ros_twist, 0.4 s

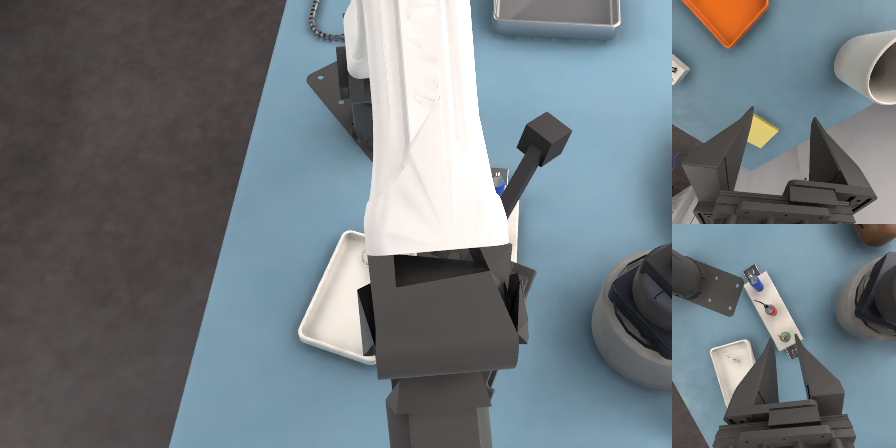R 96 -98 908, -42 -25 -87, -52 85 1, 28. L 397 296 959, -3 2 -100, 0 100 2, 75. Camera 334 140 1470, -24 -50 -83, -85 52 -7

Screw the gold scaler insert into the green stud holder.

right_twist: {linear: {x: -0.009, y: 0.005, z: 0.000}, angular: {x: -0.02, y: 0.01, z: 1.44}}
right_gripper: {position: 0.018}
left_twist: {linear: {x: 0.000, y: 0.000, z: 0.000}, angular: {x: 0.00, y: 0.00, z: 0.00}}
left_gripper: {position: 0.075}
